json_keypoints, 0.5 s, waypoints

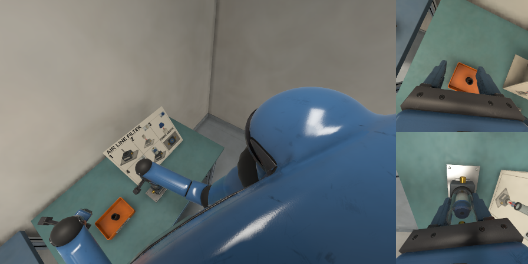R 436 -39 936, 0 0 -100, 88 47 0, 48. L 461 286 1039, 44 24 -86, 47 -88 0, 69. Base. Camera 86 -48 1763, 46 -39 -80, -65 -76 0
{"right": {"points": [436.2, -38.7, 1055.7, 406.0, -54.7, 935.7, 465.9, -22.6, 935.6]}, "left": {"points": [408.2, 257.8, 1142.9, 482.3, 247.0, 1039.2, 440.6, 325.4, 1039.2]}, "base": [0.0, 0.0, 0.000]}

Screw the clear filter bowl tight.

{"right": {"points": [437.0, -39.2, 1055.3, 395.9, -58.0, 935.5, 477.3, -20.4, 935.2]}, "left": {"points": [408.1, 257.7, 1143.0, 482.3, 246.8, 1039.3, 440.6, 325.3, 1039.3]}, "base": [0.0, 0.1, 0.000]}
